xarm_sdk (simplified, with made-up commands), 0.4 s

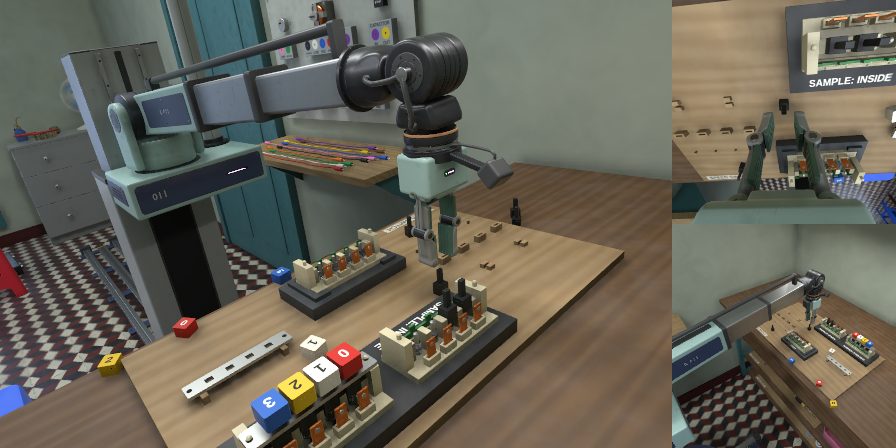R 849 81 81, 0 0 -100, -4 -100 0, 26. Base. Camera 1196 -319 352, -76 53 -38, 62 77 -15
arm.set_servo_cartesian([848.8, 81.1, 80.6, 180.0, 0.3, -2.4])
arm.set_gripper_position(231)
base.move(0.0, 0.0, 0.0)

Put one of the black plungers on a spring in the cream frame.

arm.set_servo_cartesian([849.0, 81.2, 53.1, 180.0, 0.3, -1.2])
base.move(-0.1, 0.0, 0.0)
